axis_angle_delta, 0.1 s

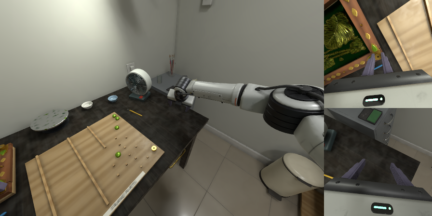R 689 -21 86, 52 0 -85, -22 -97 -14, 96. L 174 612 62, 0 0 -100, 57 -82 0, 23. Base. Camera 154 11 529, 75 10 -65, 14 -99 0

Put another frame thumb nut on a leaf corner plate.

right position: 0.0 0.0 0.0
left position: 0.0 0.0 0.0; gripper: 3.8
base: 0.0 0.0 0.0
